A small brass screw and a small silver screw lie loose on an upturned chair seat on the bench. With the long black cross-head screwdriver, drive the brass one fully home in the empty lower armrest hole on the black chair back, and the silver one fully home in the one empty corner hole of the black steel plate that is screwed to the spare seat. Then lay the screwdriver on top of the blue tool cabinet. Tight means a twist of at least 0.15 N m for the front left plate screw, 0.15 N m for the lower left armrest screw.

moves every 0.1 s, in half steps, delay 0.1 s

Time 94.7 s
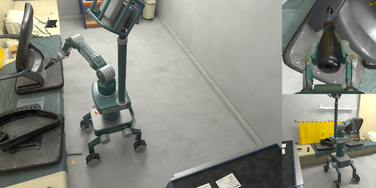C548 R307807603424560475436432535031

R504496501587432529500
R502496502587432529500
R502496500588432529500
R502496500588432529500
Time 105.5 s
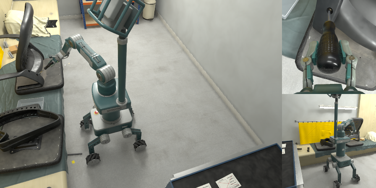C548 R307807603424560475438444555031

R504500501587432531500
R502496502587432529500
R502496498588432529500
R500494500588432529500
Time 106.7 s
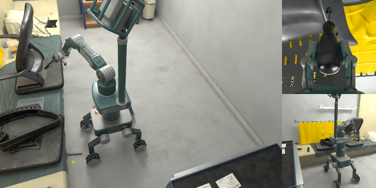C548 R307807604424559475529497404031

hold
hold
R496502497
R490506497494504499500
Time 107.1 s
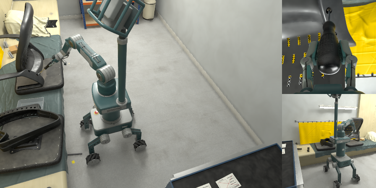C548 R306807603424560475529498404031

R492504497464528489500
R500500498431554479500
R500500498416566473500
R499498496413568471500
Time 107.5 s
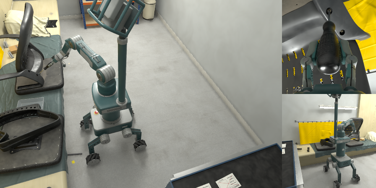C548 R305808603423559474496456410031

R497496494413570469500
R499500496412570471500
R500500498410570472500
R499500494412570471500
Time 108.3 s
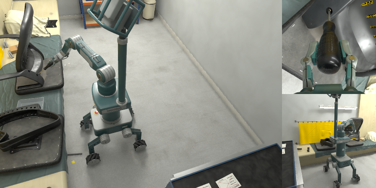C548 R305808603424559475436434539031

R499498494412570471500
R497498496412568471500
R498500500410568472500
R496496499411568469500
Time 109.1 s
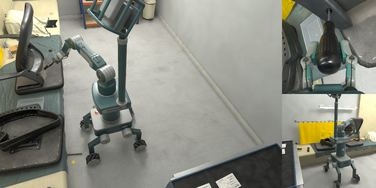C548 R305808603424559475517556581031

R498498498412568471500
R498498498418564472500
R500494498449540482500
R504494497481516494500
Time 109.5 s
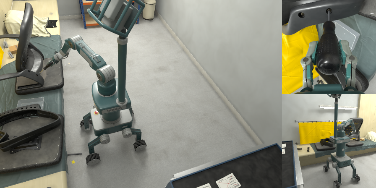C548 R305808603424560475556580521031

R506494497
R506492499
R506490501
R506492503504494501500
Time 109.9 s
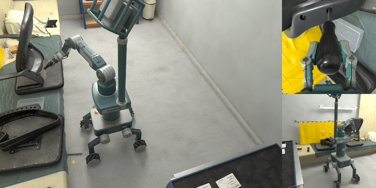C548 R305807603424560475557580516031

R504492501536470511500
R504494497570446523500
R503496496585436529500
R502496498587432529500
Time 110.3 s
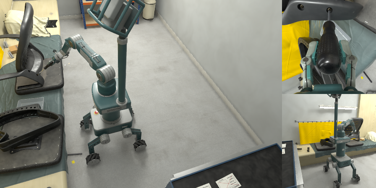C548 R306807603424560475539573556031

R504496497587432529500
R504496497587432529500
R504498497589432531500
R502496500589430531500
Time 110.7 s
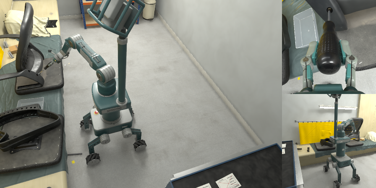C548 R306807603424560475480514597031

R504496499587432529500
R504496497588432529500
R502498500587432529500
R502496500587432529500
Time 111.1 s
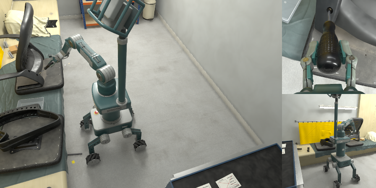C548 R306807603424560475444457571031

R504496499588432529500
R502496500587432529500
R502496500587432529500
R502496502587432529500
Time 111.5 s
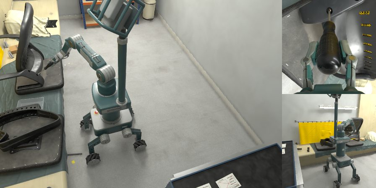C548 R306807603424560475439421497031

R502496500588432529500
R502498502589430531500
R500494500588430529500
R500496502587432529500
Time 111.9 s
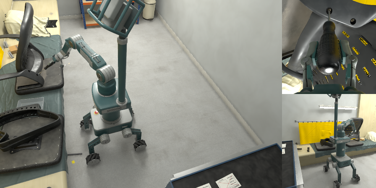C548 R306807603424560475477439424031

R502494498587434529500
R502494500582436528500
R502492498553460517500
R504498497519486508500
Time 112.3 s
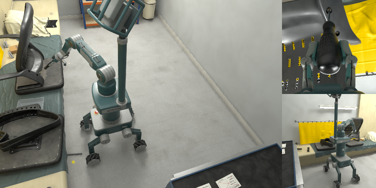C548 R306807604424560475527494404031

hold
hold
R496500497
R490506497494504499500
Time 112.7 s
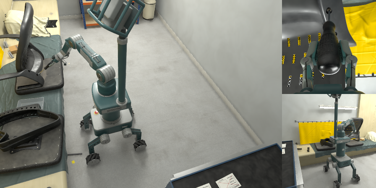C548 R306807603423559475529498404031

R494504497464528489500
R497498496432554477500
R500500498416566473500
R498498498413568471500
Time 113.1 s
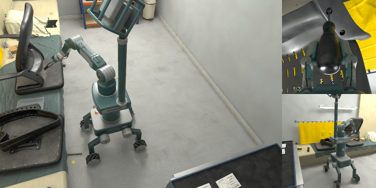C548 R305808603424560475502463407031

R500500498412568471500
R497498496411570469500
R499498496411570469500
R499498494411570469500
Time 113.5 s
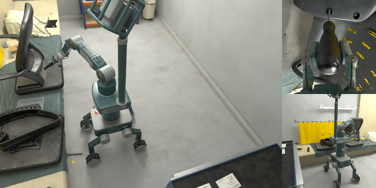C548 R305808603424559475448420469031

R501500494412570471500
R497498496411568469500
R497496496411568469500
R497496494411570469500
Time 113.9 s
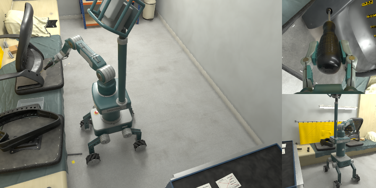C548 R305808603424559475436434540031

R499498494412570471500
R498500498410568472500
R497498496412568471500
R496496497411568469500
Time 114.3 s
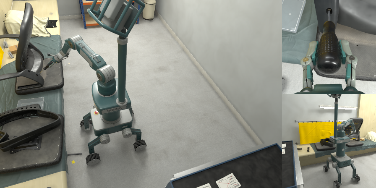C548 R305808603423559475469500595031

R495494495411570469500
R498498498412568471500
R500500498412568473500
R498500498412568473500
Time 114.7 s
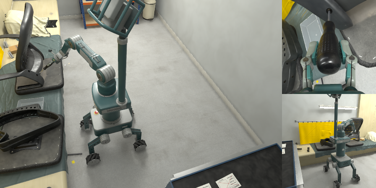C548 R305808603424560475523561576031

R498500498410570472500
R500498498416566473500
R504492501447540483500
R508488503485510496500
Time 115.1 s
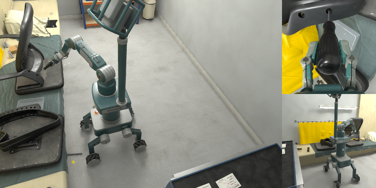C548 R305808603424560475557580518031

R510490503532474512500
R506492497568448523500
R501492494584436527500
R501494496588432529500
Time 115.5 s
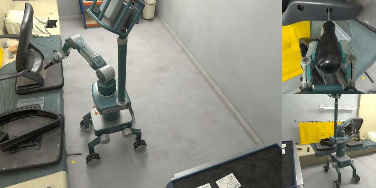C548 R306807603424560475533570564031

R504496499587432529500
R504498499587432529500
R503496496588432529500
R504498497589430531500
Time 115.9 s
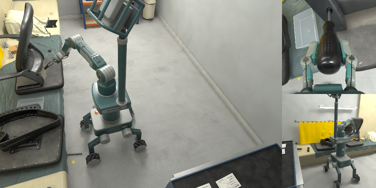C548 R306807603424560475487524596031

R504496499587432529500
R502496500587432529500
R502496498588432529500
R504500501589430531500
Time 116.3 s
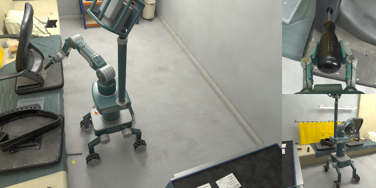C548 R306807603424560475444458571031

R504496499587432529500
R502496498588432529500
R500494500588430529500
R502498502589430531500
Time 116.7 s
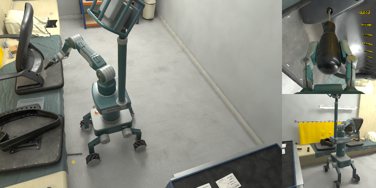C548 R306807603424560475439421497031

R504498503587432531500
R502496502587432529500
R500494500588432529500
R500494498588432529500
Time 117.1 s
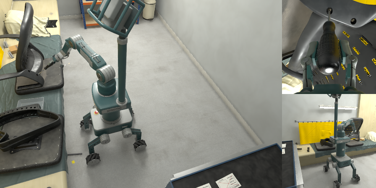C548 R306807603424560475484445418031

R500494500587432529500
R500494502580436528500
R502496502551460518500
R504496499519486508500
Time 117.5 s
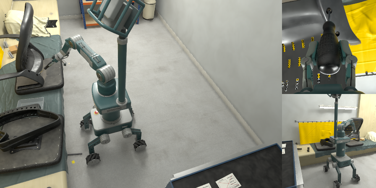C548 R306807604424560475527493404031

hold
hold
R496500497
R491506493494506499500
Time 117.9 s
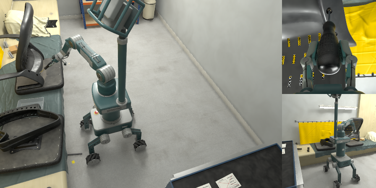C548 R306807604424559475529497404031

R493504495464528489500
R498500498430554477500
R497498494415568471500
R499498494413570471500
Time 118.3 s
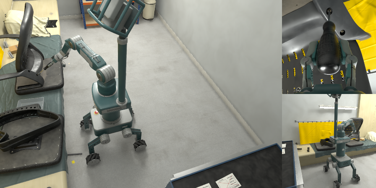C548 R305808603424559475495456410031

R499500496412570471500
R500502498410570472500
R500500498412568471500
R497498494411570469500
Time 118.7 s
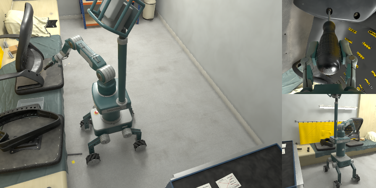C548 R305808603423559475453422460031

R497498494411570469500
R499500494412570471500
R499500496412568471500
R496496497411568469500
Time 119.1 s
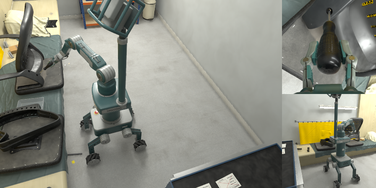C548 R305808602423559475437439549031

R495496495411570469500
R497498494412570471500
R497500496410570472500
R497500496410570472500
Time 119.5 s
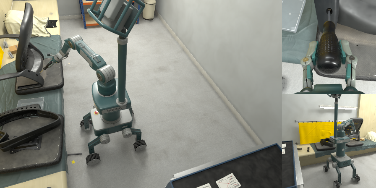C548 R305808602424560475464493593031

R498498498412568471500
R498498498412568471500
R498498498412568471500
R498498498412568471500
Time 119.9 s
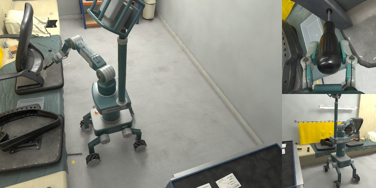C548 R304808603424560475517555581031

R498498498412568471500
R499502496416566475500
R501498496448542485500
R504496497479516495500
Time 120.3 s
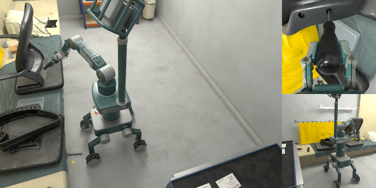C548 R305808603423559475557580517031

R502492500496502499500
R504492501
R506490501
R508492501504496503500
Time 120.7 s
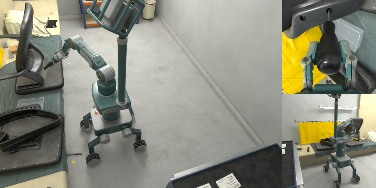C548 R305807603424560475558580515031

R506494499536472513500
R504494497570446523500
R502494498584434527500
R504496497587432529500
